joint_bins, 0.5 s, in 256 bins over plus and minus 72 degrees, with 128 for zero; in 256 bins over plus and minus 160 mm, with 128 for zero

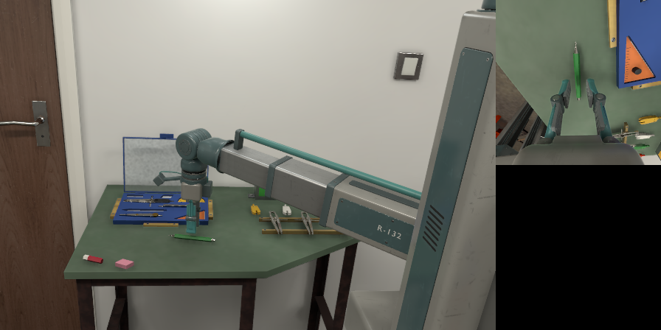R joints -51 94 118 118 0 -94 -28, 492 537 47, 0 0 -100, 98 -20 0, 28. Torso joints 535. Camera -550 519 630, 93 -11 -36, -9 -99 6

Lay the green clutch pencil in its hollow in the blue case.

128 127 128 128 128 129 128 73 128
